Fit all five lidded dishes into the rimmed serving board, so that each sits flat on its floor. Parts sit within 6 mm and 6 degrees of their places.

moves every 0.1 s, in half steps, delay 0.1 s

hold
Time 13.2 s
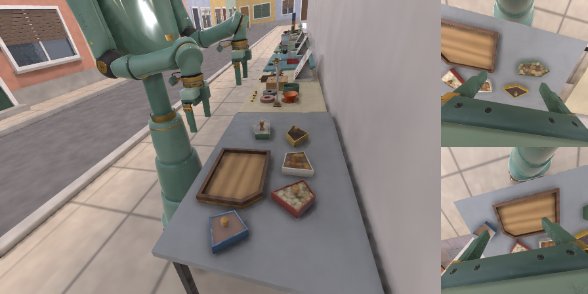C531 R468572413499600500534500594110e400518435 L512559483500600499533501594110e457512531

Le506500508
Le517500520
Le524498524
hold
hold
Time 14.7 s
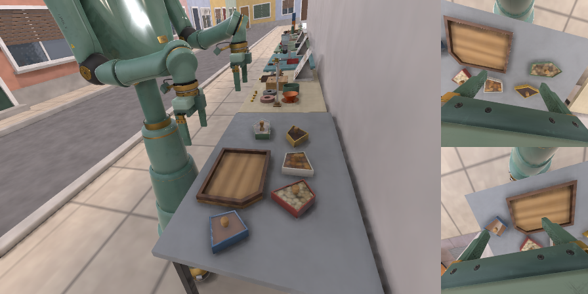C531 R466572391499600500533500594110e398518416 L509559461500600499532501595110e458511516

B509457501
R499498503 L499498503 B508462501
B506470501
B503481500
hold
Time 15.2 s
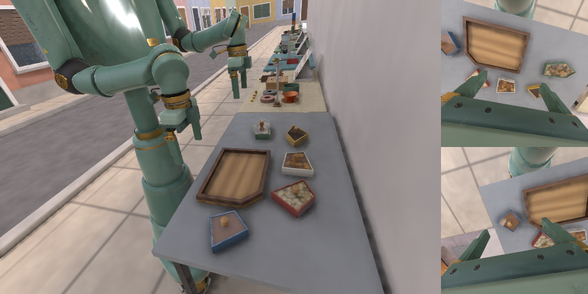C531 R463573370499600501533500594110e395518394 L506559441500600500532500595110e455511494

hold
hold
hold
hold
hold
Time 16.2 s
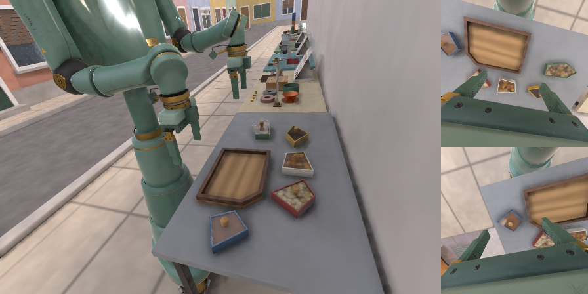C531 R463572370499600500533500594110e395518392 L506559441500600499532501595110e454511492

R499488471500480500460 L515498535500512500460
R501482457500470500460 L525498559500518500463
R502478447500462500478 L533500575500524500500
R501474435500454500500 L541500589500530500500
R501470426500450500500 L544498596500532500500
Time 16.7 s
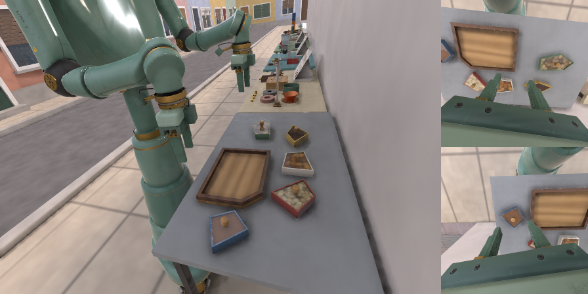C531 R463568360499600500508500600055e395517385 L512559455500600499547500588056e457512501

R500470424500448500500 L543498599500534500500
R501470426500448500500 L543500599501534502500
R501470426500448500500 L544498601501534502500
R501472428500448500500 L546498600500532500500
R502470425500448500500 L544498601500532500500
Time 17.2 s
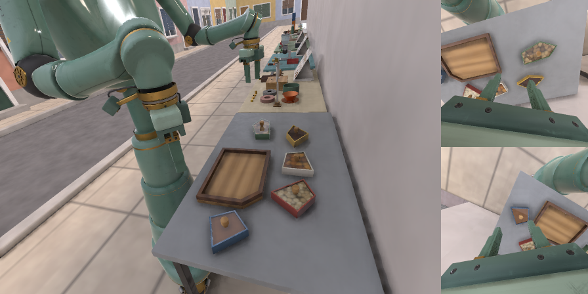C531 R464560339499600500460500592055e397512367 L524559482500600499573501569056e463509520

R501470426500450500500 L542498596500532500500
R501474435499456498500 L539498586502530499500
R499478445499462498500 L533500575502526499500
R498484461500472500500 L523500554500518500500
R500488473500482500500 L514498536499510498500
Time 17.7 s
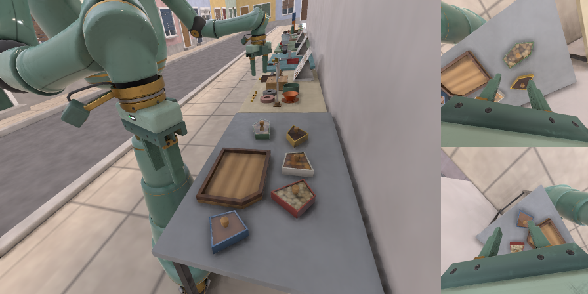C531 R464554322500600500426500567055e398505352 L535559505500600500588500547056e468502533

R501494488499492498500 L507498519499506498500
L501500506500502500500
R497500499500500500500
hold
hold
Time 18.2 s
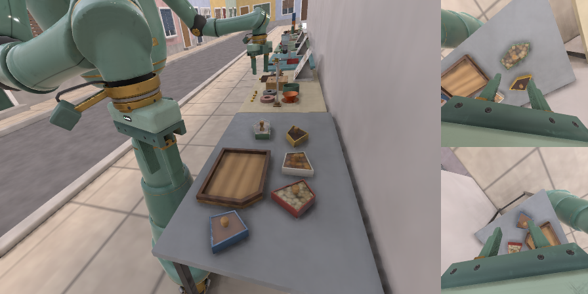C531 R464553319500600500422500563055e399503350 L536559508500600500590500544056e469501536

L500498500
L500498500
hold
Re503510501 Le501508502
R500498500e502516499 Le502514504
Re501516497 Le502516504
Re500516496 Le502516504
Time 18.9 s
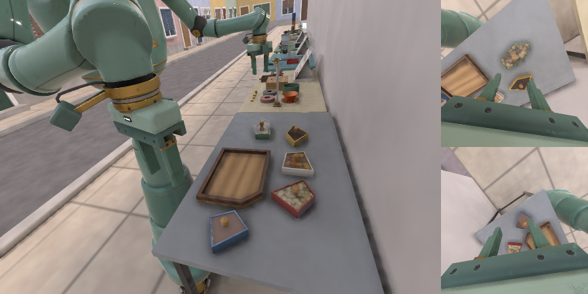C531 R464553320500600500422500563055e399505350 L536559508500600500590500544056e469502536

Re500518496 L500498500e503518505
Re502522495 Le503520505
R498498501e502524495 Le504524504
Re503526492 Le505526506
Re504526489 L500498500e506526508
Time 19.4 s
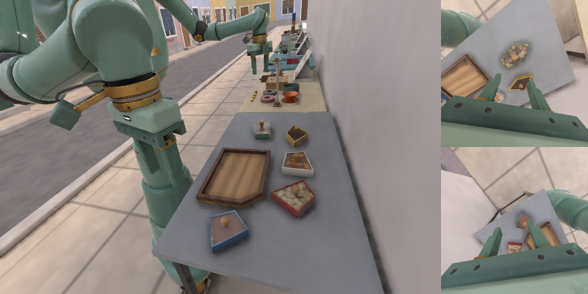C531 R464553319500600500422500563055e399510349 L536558508500600500590500544056e470507537

Re503526487 Le508528507
Re504526485 Le508528507
Re502526481 Le509528509
Re500522478 Le512528510
Re497518472 Le513526512
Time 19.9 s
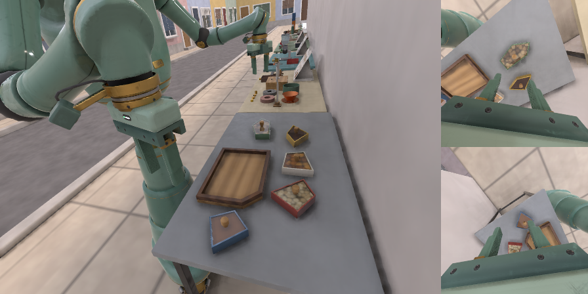C531 R464553319500600500422500563055e400518345 L536558508500600500590500544056e472515540

Re496516470 L500498500e513524512
Re495512469 Le515522512
Re494510467 Le514520515
R498500501e494508465 Le516520514
Re494504465 Le517516516
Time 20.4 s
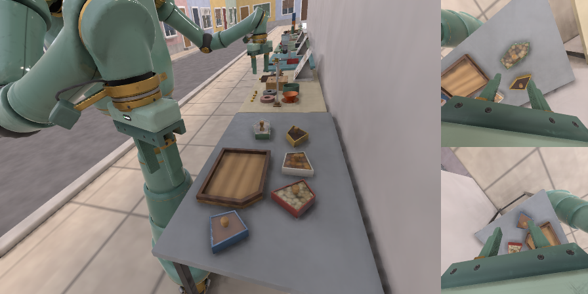C531 R464553319500600500423500563055e398522337 L536558508500600500590500544056e475522543

Re495504469 Le518514518
Re496504470 Le516512519
Re497502472 Le516510519
Re498502474 Le517510516
R498500501e499504476 Le517510516
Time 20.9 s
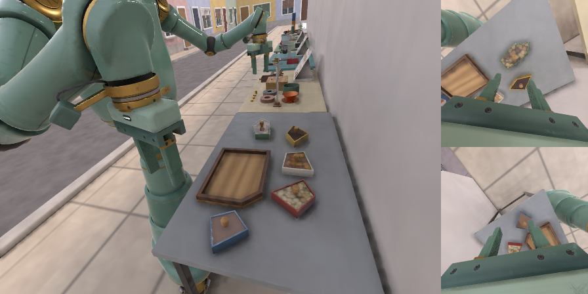C531 R464553319500600500423500563055e397523329 L536558508500600500590500544056e479525548

Re499504476 Le517508516
Re500504478 Le517508516
Re501504479 Le516508514
R498500501e502504481 L500500500e515508512
Re502504486 Le513506512
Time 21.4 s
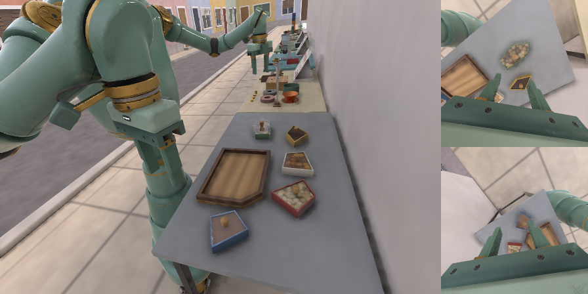C531 R464553319500600500423500563055e397524323 L536558508500600500590500544056e484528552

Re503504487 Le511506508
Re504504489 Le508506507
R498500501e503504492 Le507506505
Re504504494 Le507504505
Re502504495 Le504504504
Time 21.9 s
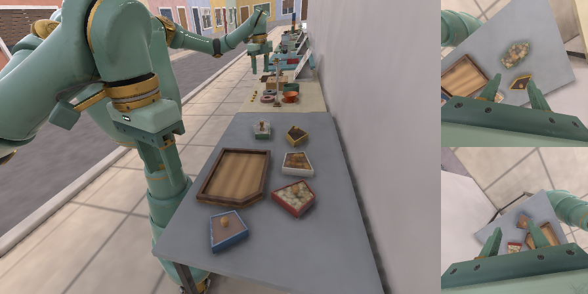C531 R464553320500600500423500563055e397525319 L536558508500600500590500543056e487530555

R498502501 L500502500
Re503502496 Le504502503
hold
hold
hold
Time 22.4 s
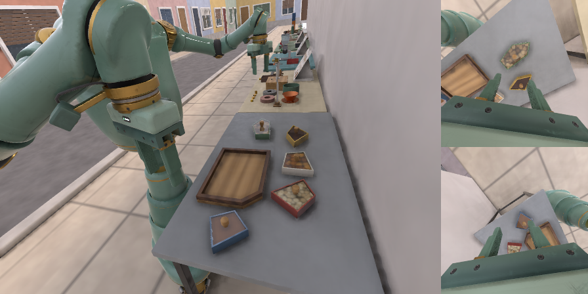C531 R464553320500600500422500563055e397526318 L536559508500600500590500543056e488530556

hold
hold
E505490
E515468
E526444
E531433
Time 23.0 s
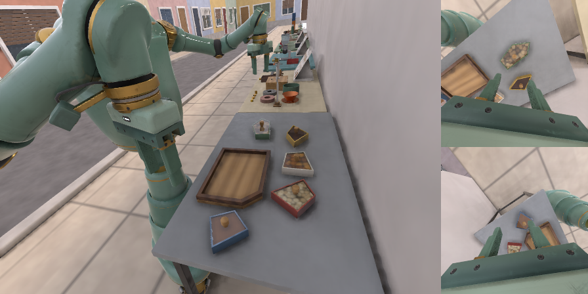C531 R464553319500600500422500563055e397526318 L536559508500600500590500543056e488530555

E525445
hold
hold
hold
hold
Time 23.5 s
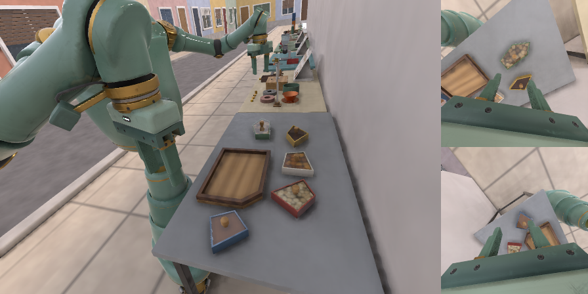C531 R464553320500600500422500563055e397526318 L536559508500600500590500543056e488530555

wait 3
R500502500 L498502501
R500510500501500502500e496490493 L498510501e499492511
R500522500e490490491 L500520500e501490516
R498530501e489502491 L500530500e503500516
R498538501e489514491 L500540500e503512514
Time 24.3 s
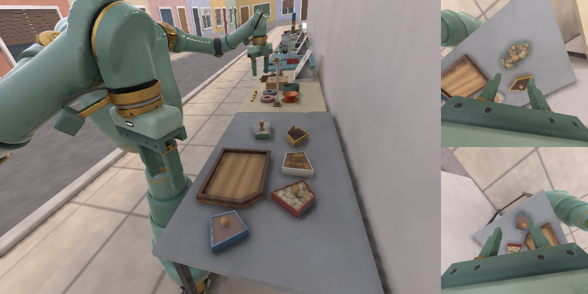C531 R464556319499600500422499563055e396525317 L536561508500600500590500544056e488529557

R500546500e491524492 L500546500e502522512
R500556500e494530494 L500554500e501530510
R500554500e494534496 L500552500e501532508
R500544500e497532497 L500544500e502532506
R498536501e499528496 L500538500e504530505
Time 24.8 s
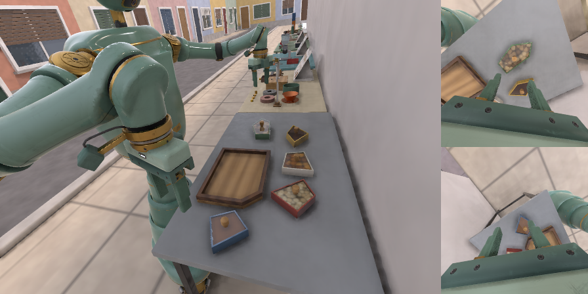C531 R464569319500600500422499563055e394532315 L536575508500600500590500543056e488536560

R498538501e499532496 L498538501e504532505
R500542500e499534496 L498542501e504534505
R500544500e499534496 L500542500e504534505
R500544500e501534496 L500544500e505536502
R500544500e501536496 L500544500e505536502
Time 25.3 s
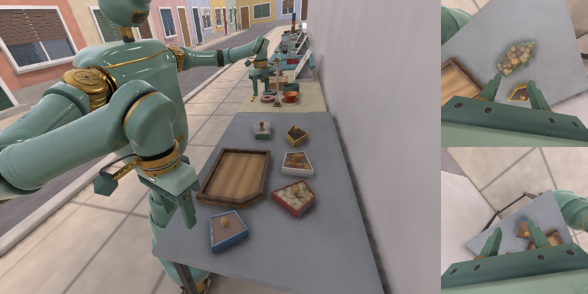C531 R464580319500600500422500563055e393541314 L536586508500600500590500543056e489544562

R497540499e501536496 L500540500e506534504
R498542501e501536496 L498542501e504536505
R499544503e501536496 L498544501e506540504
R500544500e501538496 L501544502e505540502
R500542500e501536496 L500542500e505538502
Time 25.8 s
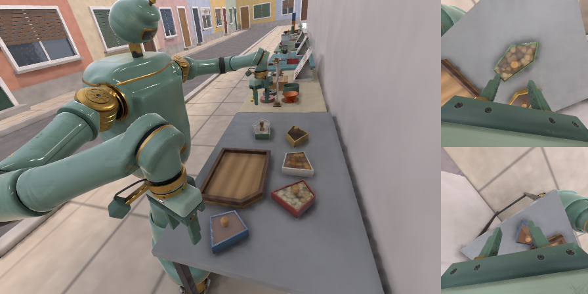C531 R464592320500600500422500563055e393550313 L536598508500600500590500543056e490555563

R498540501e501534496 L499540498e505536502
R497540499e501534496 L498540501e506536504
R498542501e501534496 L498542501e504538505
R498540501e501536496 L498540501e506538504
R500532500e501534496 L498532501e506534504
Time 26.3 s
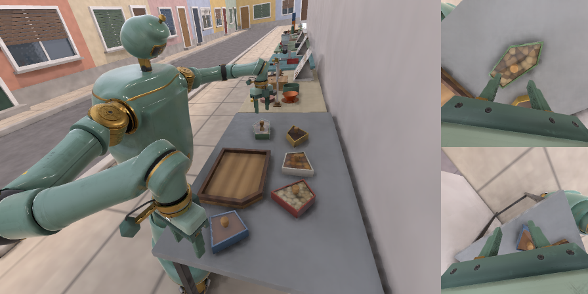C531 R464604319500600500422500563055e393560312 L536610508500600500590500543056e491565564

R498522501e501524497 L498520501e503524503
R498510501 L498510501e501512502
hold
R498500501
hold
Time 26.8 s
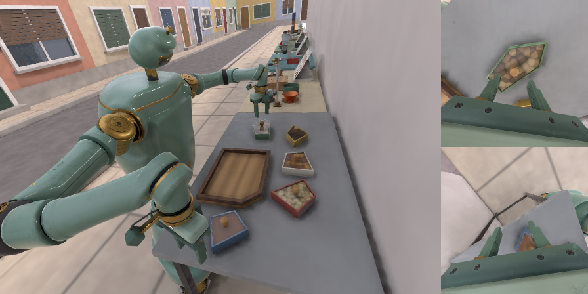C531 R464609319500600500422500563055e393565312 L536614508500600500590500543056e492570565

hold
L500500500
L500506500
L498520501
L496534501
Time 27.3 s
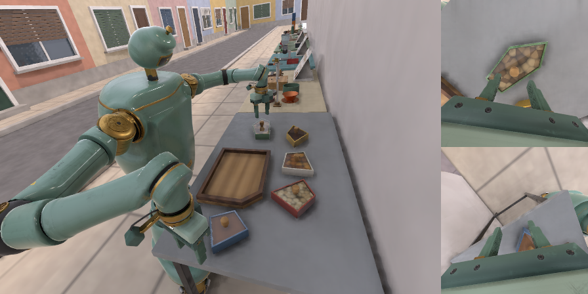C531 R464609319500600500422500563055e393565312 L536616508500600500590500543056e492571565

L496546501
L498548501
L500544500499500498500
L500532500
L498520501
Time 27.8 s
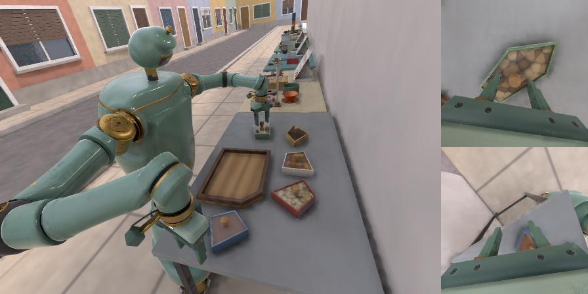C531 R464609319500600500422500563055e393565312 L536628508500600500590500543056e491574565

L498510501
hold
hold
L500500500500500500460
L500500500500500500460
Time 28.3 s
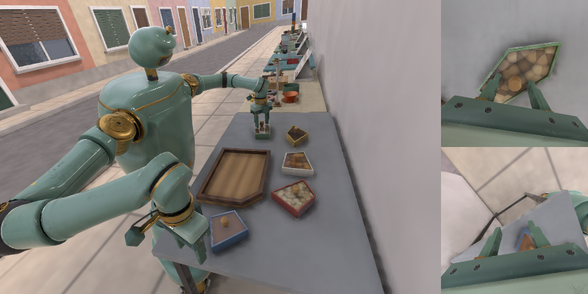C531 R464609319500600500422500563055e393565312 L536629508500600500590500543055e490574565

L498500501500500500460
L498498501
hold
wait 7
L497480497
L494464487500504500500
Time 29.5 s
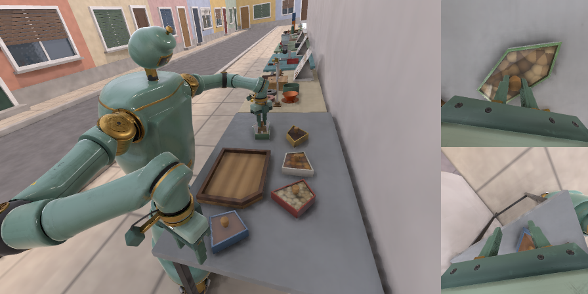C531 R464609319500600500422500563055e393565312 L536629508500600500590500543023e490574565

L485454467500514500500
L474452443500524500500
L467460423500532500500
L460472408500536500500
L456482403500540500500
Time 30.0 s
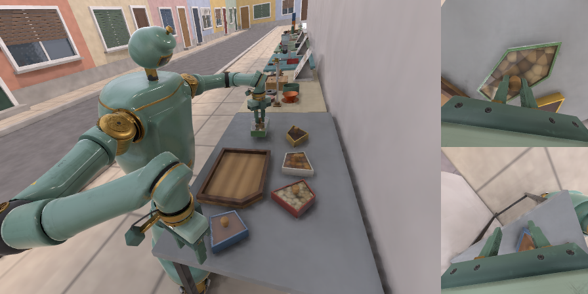C531 R464609319500600500422500563055e393565312 L531619497500600500596500528023e496574561

L455488401498540501500
L455492401498540501500
L455494401498540501500
L456496403498540501500
L455498401498540501500e541516403
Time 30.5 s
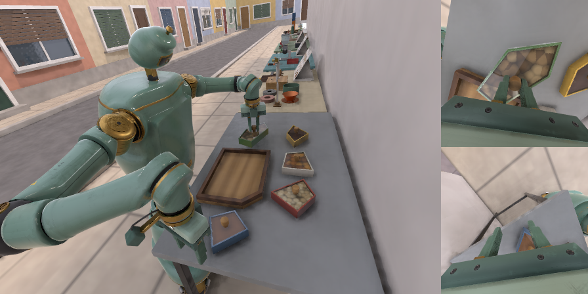C531 R464609319500600500422500563055e393565312 L519617471501600500600499491023e511578541

L456498403500540500500e534516397
L456496403500540500500e527512395
L456496403498540501500
L455496401498540501500
L456498403498540501500
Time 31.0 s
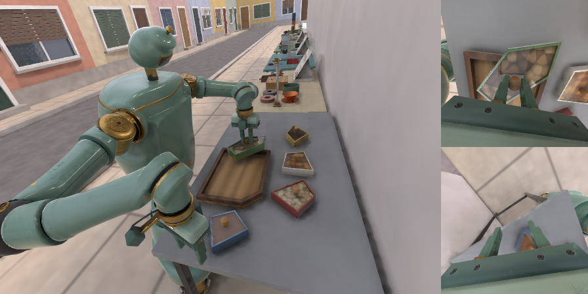C531 R464609319500600500422500563055e393565312 L507617444500600500589500455023e520581514

L454498404498540501500e493514393
L457496405498538501500e485516395
L456496403498540501500e477512396
L456498403498540501500e472502400
L457498405498538501500e467496405
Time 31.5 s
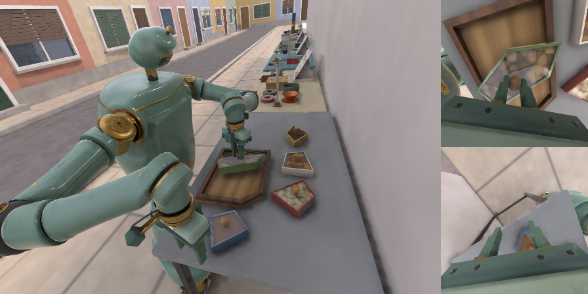C531 R464609319500600500422500563055e393565312 L496617418500600500566500425023e517583484

L463498416497534499500
L470500430497528499500
L475502447498522501500
L483502462498516501500e482494466
L490500476500510500500e492490482
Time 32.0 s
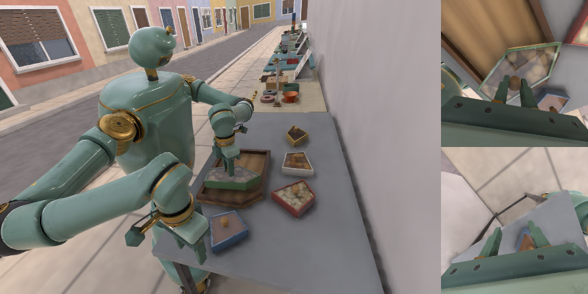C531 R464609319500600500422500563055e393565312 L486618397500600500541500409023e508584463

L495498487500506500500e494496489
L499498496e497500499
Le501500502
hold
hold
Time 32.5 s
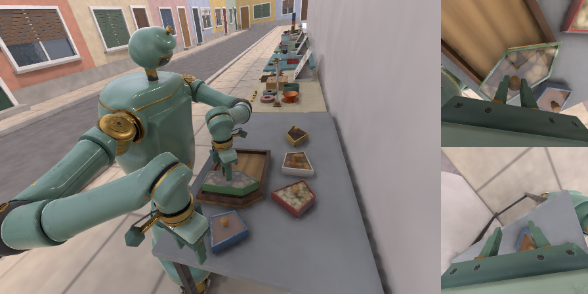C531 R464609319500600500422500563055e393565312 L484618393500600500536500407023e506583460

hold
L493500504
L490504508499500498500
L491506505
L497506503
L498510501
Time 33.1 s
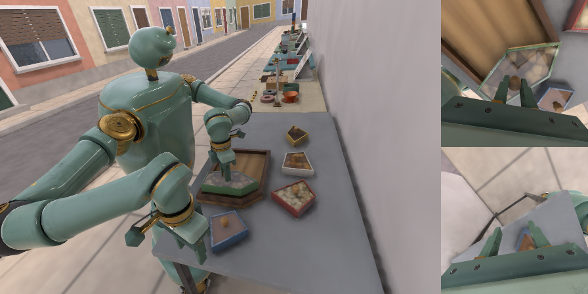C531 R464609319500600500422500563055e393565312 L483619394501600499536499407023e506584461

L500514500
L497516497
L493516492500502500500
L494512494
L497508499
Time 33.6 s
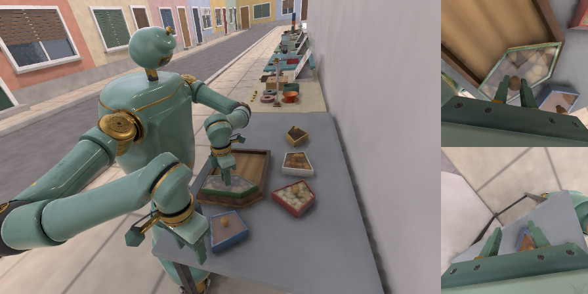C531 R464609319500600500422500563055e393565312 L483624393500600499536499407023e505587460

hold
L500502500
hold
hold
L500504500500500500532
hold
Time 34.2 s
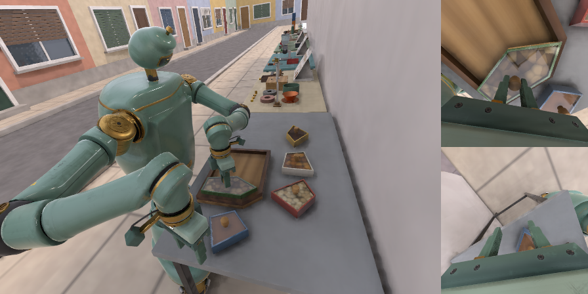C531 R464609319500600500422500563055e393565312 L482625393500600499535499406028e504588460

hold
hold
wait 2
R513500513 L498480501
R529502524 L501460504
R547506537 L516454516
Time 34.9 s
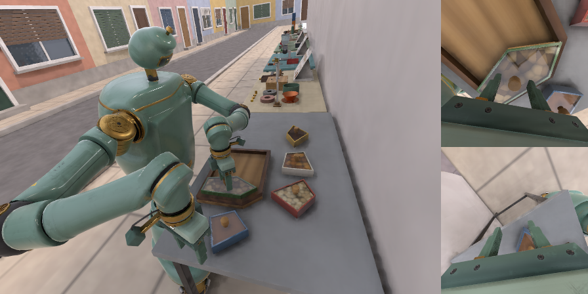C531 R465609320500600500422500563055e394566312 L482624393500600499535499406055e505587460

R561508547 L532456531
R574508555 L554470551e537484551
R580508559 L570486569e537500572
R583508562 L578496579e537506584
R581508563 L579498581e532506586
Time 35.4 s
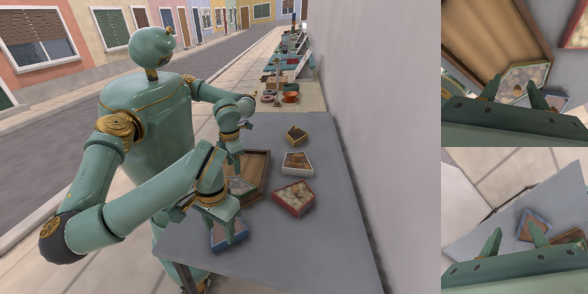C531 R482611333499600501422499563055e416576313 L493615403500600499535499406055e513581471

R581508563499500498500 L578500579
R583506562 L580500578e524492587
R583506564 L580500578
R583506564 L580500578
R581506563 L578500579
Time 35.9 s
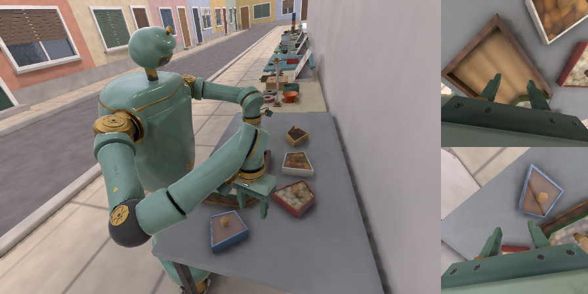C531 R505614350499600500422499563055e442580322 L515615424500600499535499406055e520581494

R581506563 L578500579
R582506561 L577500577
R582504561e573508576 L579500576
R575504557 L579498576e495496553
R564504550 L577498577
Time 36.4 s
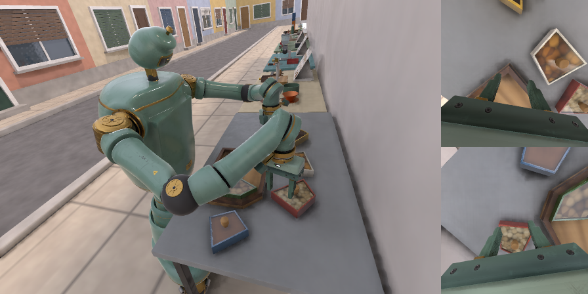C531 R529615369499600500422499563055e467581344 L538615447500600499535499406055e519582516

R552502539 L577498577
R539500529 L575500578
R528500520 L577500577
R517500513 L576500573
R508500506 L567502566e496508501
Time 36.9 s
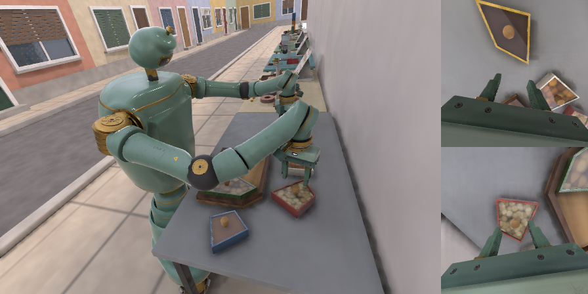C531 R540616377499600500422499563055e474579355 L558615466500600499535499406055e518582523

L556502557e499508496
L539502539
L526502525
L513500513
hold
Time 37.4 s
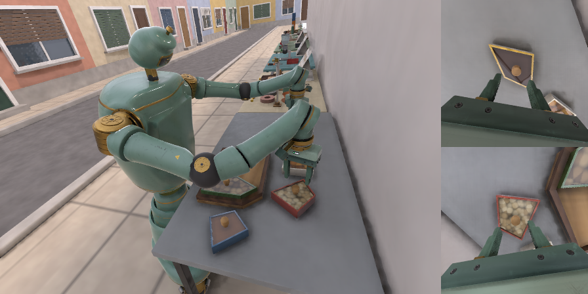C531 R541616378500600500422500563055e474579356 L572616480500600499535500406055e517583523

hold
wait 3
R498498501
hold
hold
R499512503
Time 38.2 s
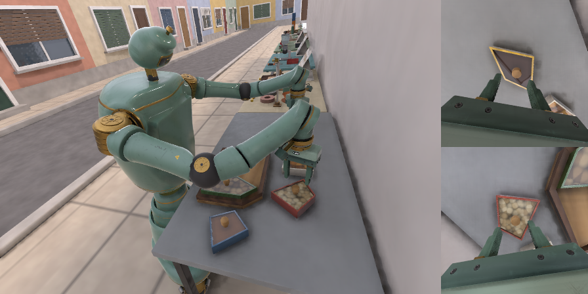C531 R541616378500600500422500563055e474579356 L572616480500600500535500406055e517583523

R500526506499500498500
R500540506
R501546504
R501544502
R498536501
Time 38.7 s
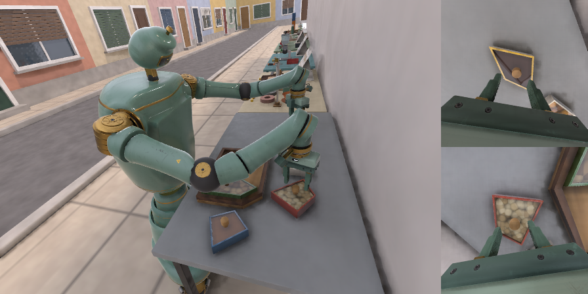C531 R541624379500600500422500563055e474584357 L572616480500600500535500406055e517583523

R498524501
R500512500
R500504500
R498500501
hold
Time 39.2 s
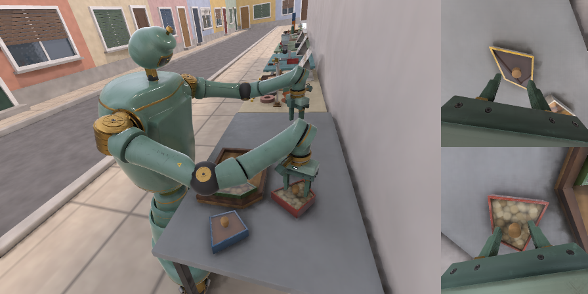C531 R542630379500600500422501563055e473587358 L572616480500600500535500406055e517583523

R498498501500500500460
R500498500500500500460
R500498500500500500460
R497498499500500500477
R498498501
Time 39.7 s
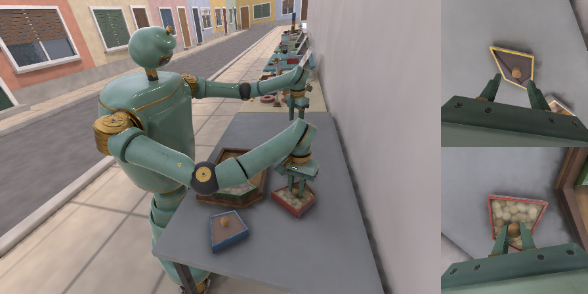C531 R542630379501600500422501563023e473587358 L572616480500600500535500406055e517583523

hold
hold
hold
R496480501
R493460504500498500500
R484438510500494500500
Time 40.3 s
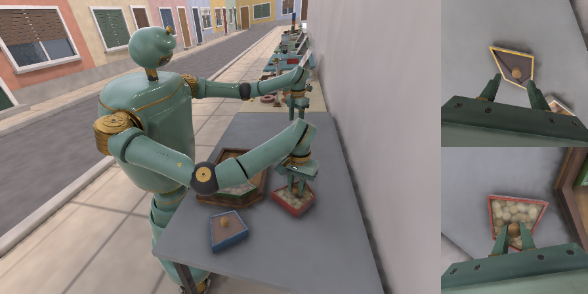C531 R541629379500600500422500563023e473587358 L572616480500600500535500406055e517583523

R471424521500488500500
R453422535500478500500
R436430547500470500500
R422448556501466502500
R413464560501464502500
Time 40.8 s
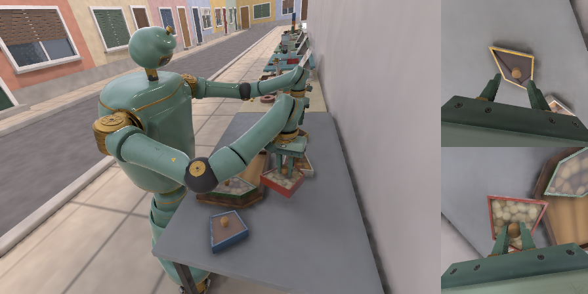C531 R530610388502600500412502547023e471576348 L572616480500600500535500406055e517583523

R410478563501460502500
R408488565501458502500e494472483
R408494565501460502500
R406498566501460502500
R408504565501460502500
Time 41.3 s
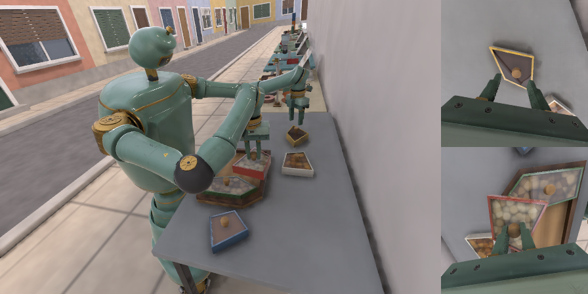C531 R506606405501600500401501513023e470571345 L572616480500600500535500406055e517583523

R412510564500460500500e512510523
R422516556500466500500e514518527
R435522546501472502500
R456526532501480502500
R473526520500488500500 L500498500
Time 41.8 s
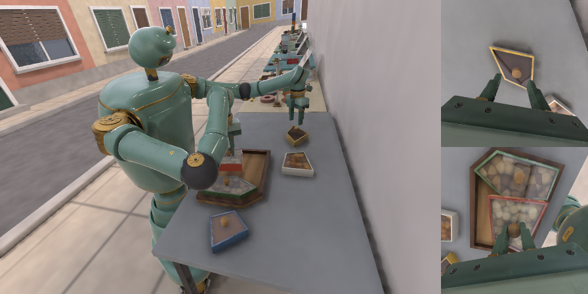C531 R487610419501600501401501484023e472574349 L572616480500600500535500406055e517583523

R485518512500494500500
R491510505500496500500
hold
hold
hold
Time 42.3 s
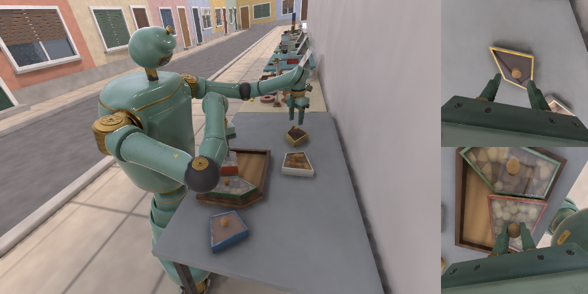C531 R483615422501600501403501477023e472579351 L572616480500600500535500406055e517583523

hold
R498498501
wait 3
R499500503499500503500
R499504504
R499504503
R498506501
R498510501
